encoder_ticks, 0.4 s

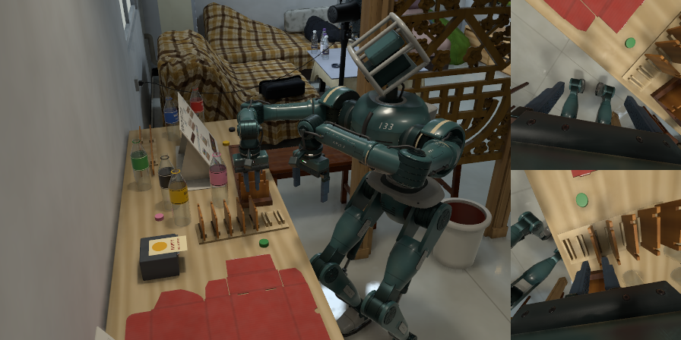R joints 89 39 -77 95 -89 103 -8, 482 -180 152, -1 0 -100, 89 -45 -1, 22. L joints 105 20 -86 97 105 -97 79, 413 26 206, 0 0 -100, 0 -100 0, 110. Torso joints 299. Base. Camera 1281 943 971, -51 -71 -48, -80 61 -4
3061,2496,1174,3127,1035,3218,1960,22,3241,2270,1070,3155,3244,944,2950,110,299,0,0,2048

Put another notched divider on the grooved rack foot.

3039,2489,1162,3128,1010,3192,1926,22,3241,2270,1070,3155,3244,945,2950,110,299,0,0,2048
